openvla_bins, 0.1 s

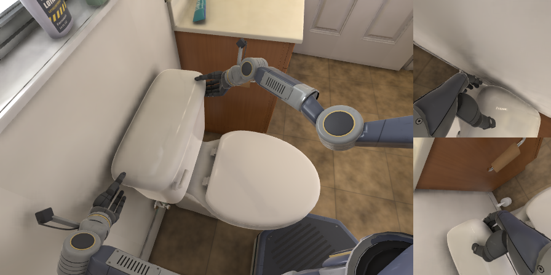R -24 -213 845, -96 3 26, 26 7 96, 46, tips 19 23 124, 19 88 125, 3 80 126, -13 72 122, -28 87 110. L -261 132 647, 29 -69 66, 51 -47 -72, 88, tips 15 2 125, 22 -102 125, 7 -99 124, -13 -105 120, -27 -97 106. Camera 884, -5 -53 -84

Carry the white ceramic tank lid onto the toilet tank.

128 128 128 128 128 128 131 128 126 128 128 130 128 128 129 128 128 129 128 128 128 128 130 134 121 128 128 128 254 128 128 128 128 128 128 128 128 128 128 128 128 128 128 128
